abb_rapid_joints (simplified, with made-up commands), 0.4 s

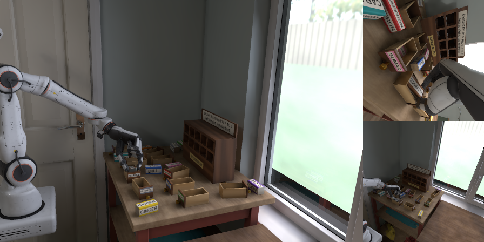R joints -22 -8 131 -83 61 35, 519 -22 63, -2 -65 -76, 100 -3 0, 17, tips 21 40 176, 22 91 178, 9 64 89, -15 60 80, -32 60 72. Torso joints 373. Base. Camera 217 -1252 600, 39 89 -25, 92 -39 3
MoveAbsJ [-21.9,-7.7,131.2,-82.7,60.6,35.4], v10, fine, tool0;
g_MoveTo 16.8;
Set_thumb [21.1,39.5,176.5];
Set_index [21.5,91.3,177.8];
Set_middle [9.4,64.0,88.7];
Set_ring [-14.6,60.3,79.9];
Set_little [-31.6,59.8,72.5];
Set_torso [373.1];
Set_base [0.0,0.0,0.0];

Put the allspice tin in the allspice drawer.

MoveAbsJ [-20.9,-8.7,131.3,-80.5,58.7,34.7], v30, fine, tool0;
g_MoveTo 20.5;
Set_thumb [20.8,36.5,176.6];
Set_index [21.4,94.0,178.0];
Set_middle [9.4,64.1,88.7];
Set_ring [-14.9,60.6,79.8];
Set_little [-31.1,59.8,72.3];
